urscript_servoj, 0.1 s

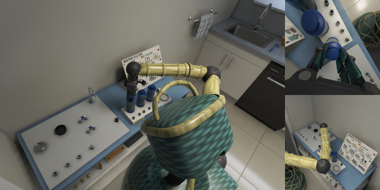R joints 98 48 90 119 97 92 -161, 628 -142 186, 0 0 -100, -79 61 0, 36. Torso joints 553. Camera -1 203 986, 56 -39 -73, -46 -88 11
servoj([1.7126, 0.8386, 1.5633, 2.0853, 1.6982, 1.6119, -2.8061])
rq_move(174)
set_torso([0.553])

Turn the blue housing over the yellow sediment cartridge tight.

servoj([1.7186, 0.8392, 1.5520, 2.0873, 1.6992, 1.6042, -2.5265])
rq_move(204)
set_torso([0.555])
